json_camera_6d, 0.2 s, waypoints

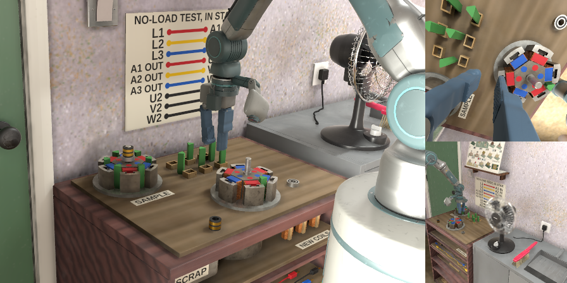R 19 8 1393, -5 94 34, 75 26 -61, 28. Camera 604, 6 -94 -34
{"arm": {"position": [0.019, 0.008, 1.393], "rotation": [0.664, -0.218, 0.715, 0.746, 0.263, -0.612], "gripper": 0.028}}

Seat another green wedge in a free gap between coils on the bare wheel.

{"arm": {"position": [-0.029, 0.008, 1.430], "rotation": [0.624, -0.230, 0.747, 0.779, 0.258, -0.571], "gripper": 0.028}}
